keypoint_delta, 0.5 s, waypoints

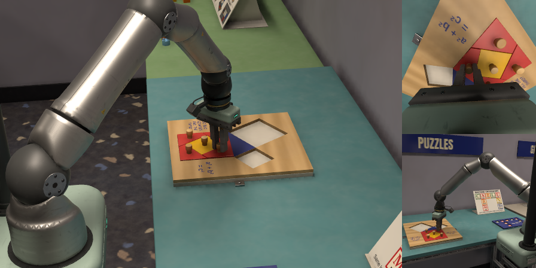R 20 882 1532, 3 100 3, -78 0 63, 16. Base. Camera 913, -2 48 88, 100 3 0

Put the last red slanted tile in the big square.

R500502499519501486482501516 B500500500
